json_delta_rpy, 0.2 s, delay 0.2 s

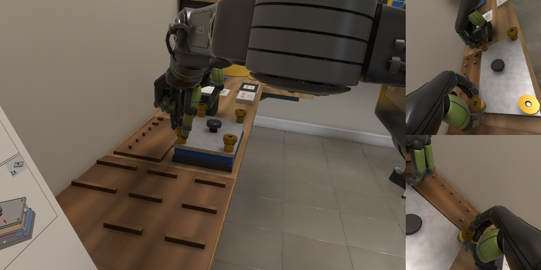R 486 -160 71, 0 -1 -100, 99 14 -1, 10, tips 19 32 123, 22 63 125, 5 51 121, -10 43 56, -22 42 51. L 487 36 74, 0 0 -100, -47 88 0, 35, tips 15 -22 124, 24 -72 126, 6 -72 125, -10 -40 66, -21 -40 59. Base. Camera 330 717 327, 15 -92 -35, -97 -20 10

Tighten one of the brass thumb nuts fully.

{"right": {"position": {"x": -0.1, "y": 2.6, "z": 0.1}, "rotation": {"roll": 0.1, "pitch": -0.2, "yaw": -1.4}, "grip": 0.00, "thumb": {"thumb_x": -5.1, "thumb_y": -17.1, "thumb_z": 10.0}, "index": {"index_x": 0.5, "index_y": 11.1, "index_z": 5.1}}}
